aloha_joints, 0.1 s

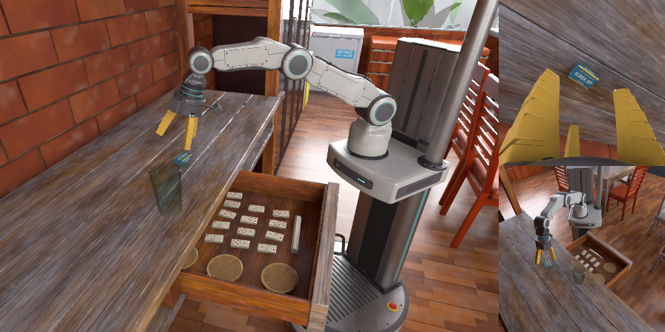R joints 16 56 38 67 -16, 680 -175 205, 31 -9 -95, 1 100 -9, 88. Torso joints 541. Camera 926 692 646, -42 -75 -51, -87 49 1
[0.276, 0.982, 0.669, 1.165, -0.281, 0.88, 0.541]

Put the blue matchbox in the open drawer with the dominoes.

[0.277, 0.978, 0.676, 1.158, -0.284, 0.87, 0.541]
